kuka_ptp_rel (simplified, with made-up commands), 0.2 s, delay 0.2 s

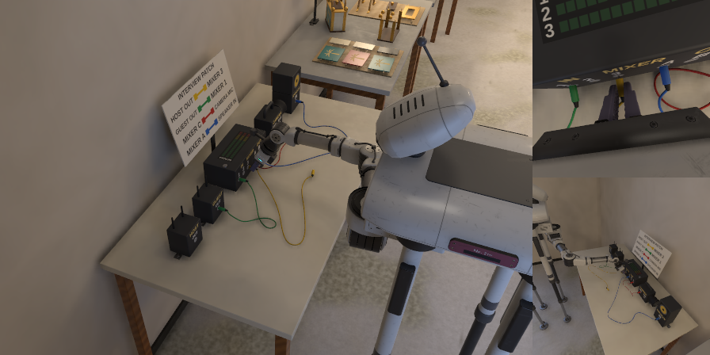R joints 84 85 -94 80 88 -56 -5, 778 -411 55, 49 0 -87, 1 -100 0, 10. Torso joints 633. Base. Camera 105 1022 1361, 30 -70 -65, -92 -40 0

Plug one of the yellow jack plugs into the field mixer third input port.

PTP_REL {A1 -0.51, A2 0.47, A3 -0.29, A4 -0.62, A5 0.67, A6 0.23, A7 -0.17}
GRIP(0.0)
SET_torso({t1 -1.3})
